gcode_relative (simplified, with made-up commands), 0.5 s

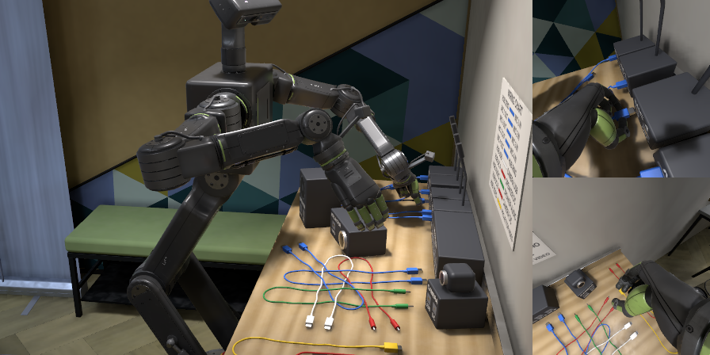R 417 -393 290, 29 46 -84, 60 -77 -22, 19, tips 15 30 125, 21 64 125, 4 64 125, -12 65 122, -27 67 109. L 542 317 29, 42 4 -91, 7 -100 -1, 4, tips 18 -33 107, 19 -59 109, 6 -45 62, -10 -43 56, -22 -42 51. Base. Camera 440 -1563 794, -20 92 -35, 98 21 0

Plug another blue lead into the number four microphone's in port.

T1 G91 G1 X0.0 Y0.0 Z0.0 A0.0 B0.0 C0.0 S19.8
T2 G91 G1 X8.0 Y-0.4 Z-0.7 A0.0 B0.0 C0.0 S0.0
